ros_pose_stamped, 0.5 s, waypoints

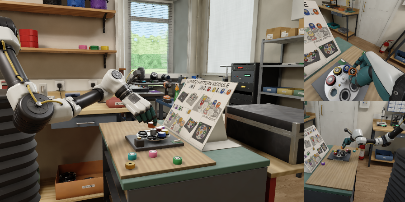R 421 -520 109, 49 -9 -87, -18 -98 0, 15, tips 15 25 124, 15 66 125, 6 45 63, -10 42 56, -22 41 51. Base. Camera -216 -1092 317, 74 66 -14, 67 -74 1
pose: {position: {x: 0.4207, y: -0.5202, z: 0.1088}, orientation: {x: 0.963, y: -0.089, z: 0.255, w: 0.024}}
gripper: {position: 0.0149}
thumb: {thumb_x: 0.0146, thumb_y: 0.0255, thumb_z: 0.1238}
index: {index_x: 0.0154, index_y: 0.0656, index_z: 0.1252}
middle: {middle_x: 0.0063, middle_y: 0.0451, middle_z: 0.0629}
ring: {ring_x: -0.0104, ring_y: 0.0422, ring_z: 0.0561}
little: {little_x: -0.0218, little_y: 0.0414, little_z: 0.0509}
base: {forward: 0.0000, left: 0.0000, turn_left: 0.000}

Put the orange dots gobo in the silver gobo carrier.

pose: {position: {x: 0.4115, y: -0.5309, z: 0.0880}, orientation: {x: 0.963, y: -0.090, z: 0.254, w: 0.024}}
gripper: {position: 0.0002}
thumb: {thumb_x: 0.0159, thumb_y: 0.0330, thumb_z: 0.1224}
index: {index_x: 0.0162, index_y: 0.0580, index_z: 0.1232}
middle: {middle_x: 0.0063, middle_y: 0.0444, middle_z: 0.0626}
ring: {ring_x: -0.0102, ring_y: 0.0421, ring_z: 0.0562}
little: {little_x: -0.0210, little_y: 0.0406, little_z: 0.0515}
base: {forward: 0.0000, left: 0.0001, turn_left: 0.000}
